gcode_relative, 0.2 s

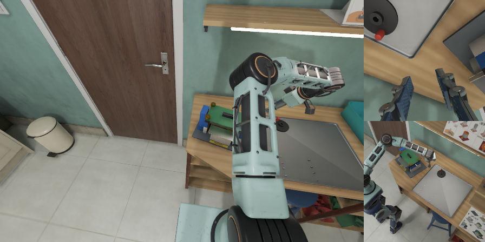R 626 -244 168, 40 20 -89, -69 71 -15, 42. Base. Camera -4 146 737, 63 9 -77, 14 -99 0

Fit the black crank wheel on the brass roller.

G91 G1 X5.1 Y-46.6 Z-19.9 A6.7 B-3.0 C-2.7 S42.0
